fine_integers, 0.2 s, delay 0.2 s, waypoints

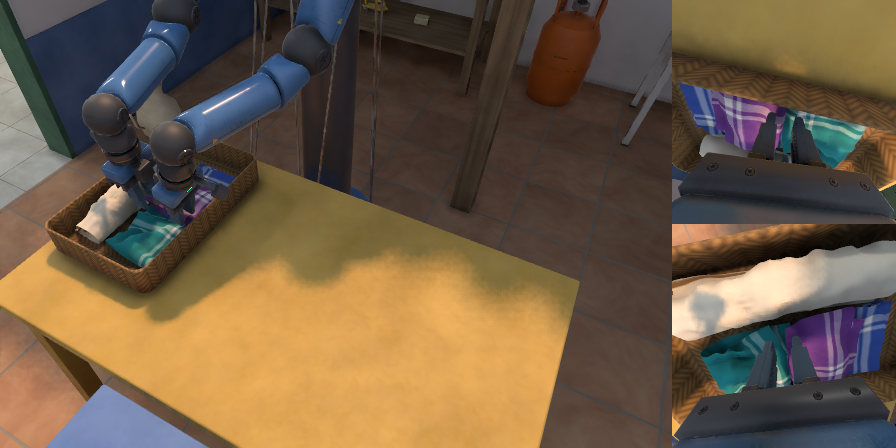R 538 -81 62, -10 0 -99, -99 0 10, 24. L 537 18 61, -11 -24 -96, 99 0 -11, 24. Base. Camera 1043 638 810, -61 -32 -72, -47 88 2
53816,-8054,6185,21694,-21681,-1161,2388,53707,1793,6133,21245,21510,-3811,2375,0,0,0

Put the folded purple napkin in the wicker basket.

54948,-7975,11958,21708,-21703,-1119,2388,54903,1849,11923,21233,21508,-3787,2375,0,-49,0
